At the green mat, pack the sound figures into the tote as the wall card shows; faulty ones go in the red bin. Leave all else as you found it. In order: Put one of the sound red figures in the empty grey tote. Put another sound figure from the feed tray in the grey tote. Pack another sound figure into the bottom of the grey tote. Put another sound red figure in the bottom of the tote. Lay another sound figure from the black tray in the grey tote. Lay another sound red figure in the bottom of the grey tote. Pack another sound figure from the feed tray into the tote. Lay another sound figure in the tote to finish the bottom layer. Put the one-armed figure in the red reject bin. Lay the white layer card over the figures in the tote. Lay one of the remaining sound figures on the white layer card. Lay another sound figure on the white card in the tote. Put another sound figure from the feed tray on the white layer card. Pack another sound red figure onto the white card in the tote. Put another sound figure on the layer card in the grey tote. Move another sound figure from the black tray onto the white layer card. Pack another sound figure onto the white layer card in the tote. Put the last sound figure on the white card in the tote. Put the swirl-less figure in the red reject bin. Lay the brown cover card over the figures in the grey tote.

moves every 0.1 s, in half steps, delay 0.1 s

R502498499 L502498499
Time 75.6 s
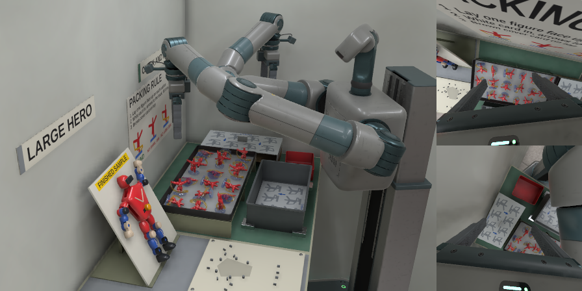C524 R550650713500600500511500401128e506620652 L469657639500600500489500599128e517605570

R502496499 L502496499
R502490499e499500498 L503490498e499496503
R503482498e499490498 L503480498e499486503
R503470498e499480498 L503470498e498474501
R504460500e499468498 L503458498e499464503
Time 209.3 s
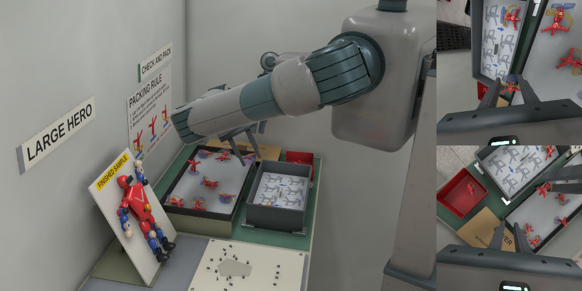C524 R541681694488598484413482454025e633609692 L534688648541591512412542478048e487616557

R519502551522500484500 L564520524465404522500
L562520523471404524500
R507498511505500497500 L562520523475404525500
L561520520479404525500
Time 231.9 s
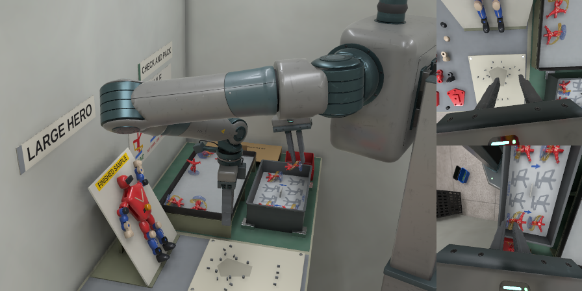C524 R576692653523597494406524525019e634611694 L507687552500600500513500599054e453586500

L407496418e514482351
L430498438
R502498501 L451498456
L473500474
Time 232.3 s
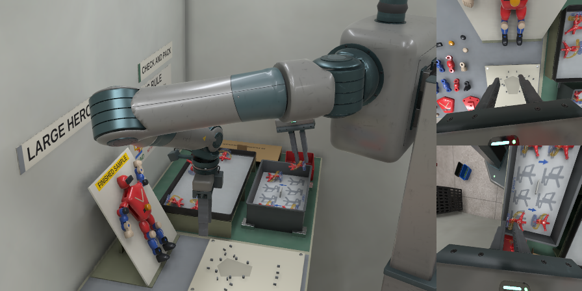C524 R578692655524597494406524523019e638609694 L493687540501600500512500599054e455581476

L487498487
hold
hold
hold
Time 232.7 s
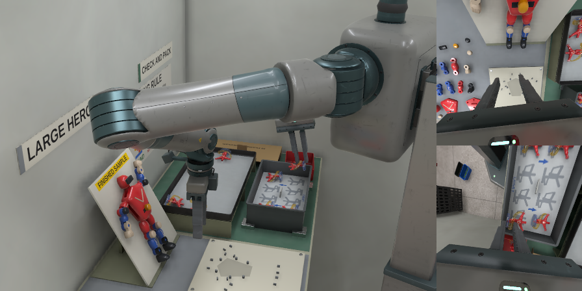C524 R578692655524597494406524523019e638609694 L490687538500600500512500599054e456581471

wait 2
R503498499 L502500501
R502498501
hold
L503498499
L503498499
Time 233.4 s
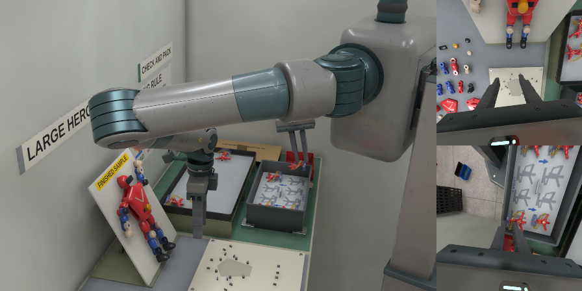C524 R578692655524597494406524523019e638609694 L490687538500600500513500599054e456581471

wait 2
R503508499501500498500
R503520499499502496500
R503538497500502494500
R503550497500502494500
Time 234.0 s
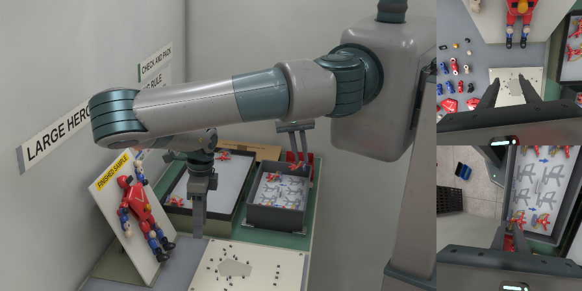C524 R578693655524597494406525524019e637610694 L491687538500600500512500599054e456581471

R503556499
R503554499
R503542499
R503530499500500500500
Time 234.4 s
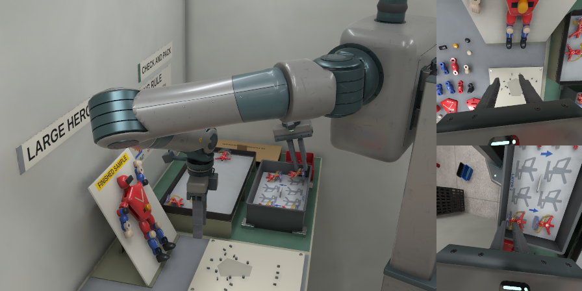C524 R578701655527596494407528524019e635614692 L491687538500600500512500599054e456581471

R501516498
R501508498500500500510
R501502498500500500506
hold
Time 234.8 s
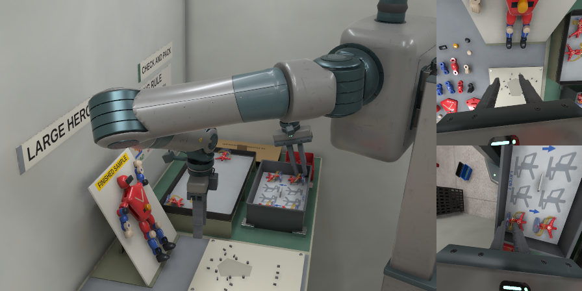C524 R579705655527596494407528524029e635615691 L491687538500600500512500599054e456581471

hold
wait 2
R500488500
R495478503
R464464520501500503500
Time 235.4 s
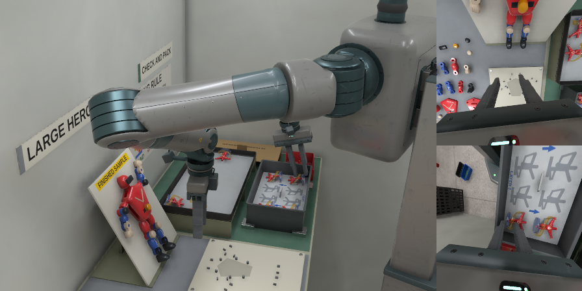C524 R579705655527596494407528524025e635615691 L491687538500600500512500599054e456581471

R428458537502498507500
R389458560502496513500
R364462572503494516500
R348464582502492520500
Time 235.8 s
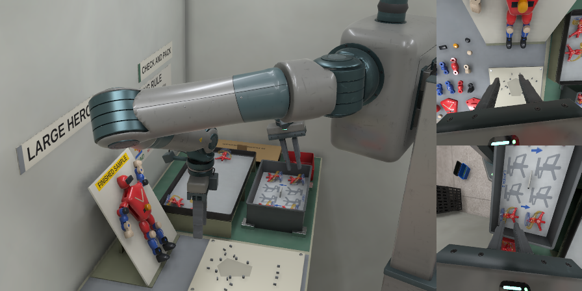C524 R570700660525597494406525524025e631614692 L491687538500600500512500599054e456581471

R341468584504492520532
R341470584505492523500
R341474584505492523500
R341476584505492523500
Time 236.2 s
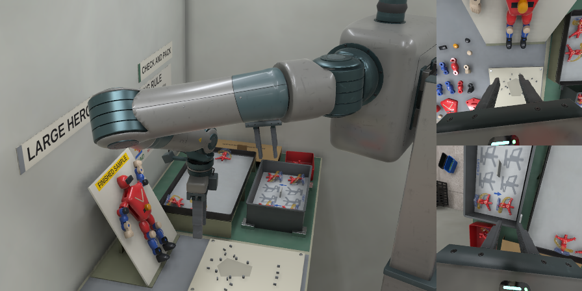C524 R547695672515599496403516520057e618612693 L490687538500600500512500599054e455581471

R344478582505492523500
R359480575506492519500
R379482565505494516500
R412486548
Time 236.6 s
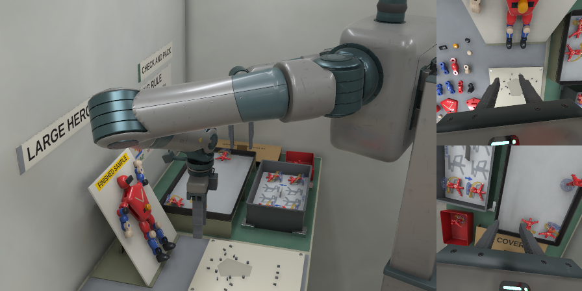C524 R523692685505600498402505517057e604611691 L490687538500600500512500599054e456581471

R440490533
R468494519
hold
R495498503
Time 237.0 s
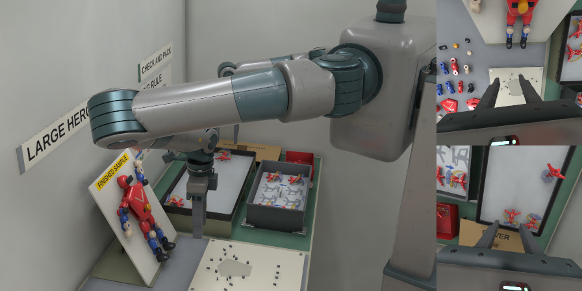C524 R511690691501600499401501515057e595610688 L490687538500600500512500599054e456581471

hold
R500500500502500501500
R503498499
R503498499
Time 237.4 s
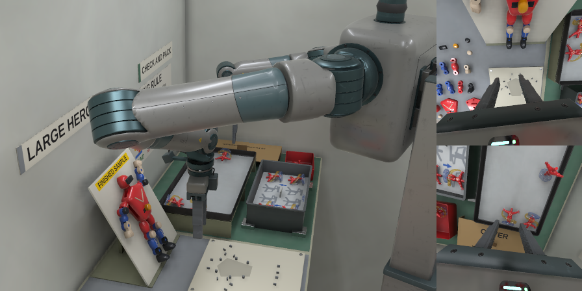C524 R510690692500600500401500515057e594610688 L491687538500600500512500599054e456581471

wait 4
R502498501
hold
hold
hold
R503512499
R503526499
